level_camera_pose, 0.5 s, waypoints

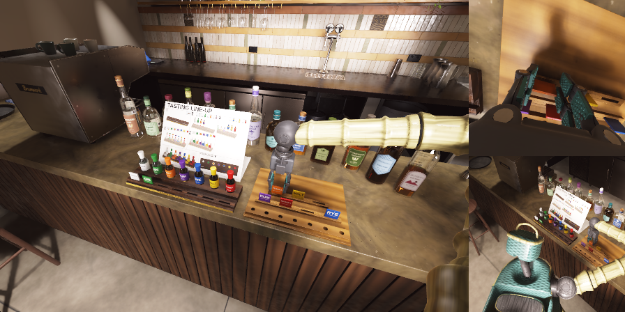R 175 564 580, 0 100 -1, 95 -1 -32, 43. Base. Head -16 36. Camera 617, 0 59 81, 100 0 0
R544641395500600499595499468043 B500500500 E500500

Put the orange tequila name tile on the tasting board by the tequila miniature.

R538628392500600499595500468032
